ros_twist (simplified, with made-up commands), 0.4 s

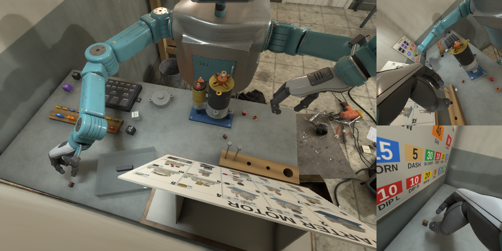R 774 -382 66, 48 -4 -87, 5 -100 7, 14, tips 15 26 124, 16 67 126, 6 43 74. L 496 249 263, 0 0 -100, -24 97 0, 36, tips 15 -21 124, 24 -72 125, 6 -72 125. Base. Camera 847 83 668, -49 -16 -85, -26 97 -4

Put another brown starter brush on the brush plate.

right_twist: {linear: {x: 0.005, y: -0.006, z: -0.010}, angular: {x: -0.01, y: -0.02, z: -0.04}}
right_gripper: {position: 0.014}
right_thumb: {thumb_x: 0.000, thumb_y: 0.000, thumb_z: 0.000}
right_index: {index_x: 0.000, index_y: 0.000, index_z: 0.000}
right_middle: {middle_x: 0.000, middle_y: 0.000, middle_z: 0.000}
left_twist: {linear: {x: 0.000, y: 0.000, z: 0.000}, angular: {x: 0.00, y: 0.00, z: 0.00}}
left_gripper: {position: 0.036}
left_thumb: {thumb_x: 0.000, thumb_y: 0.000, thumb_z: 0.000}
left_index: {index_x: 0.000, index_y: 0.000, index_z: 0.000}
left_middle: {middle_x: 0.000, middle_y: 0.000, middle_z: 0.000}
cmd_vel: {linear: {x: 0.000, y: 0.000}, angular: {z: 0.000}}
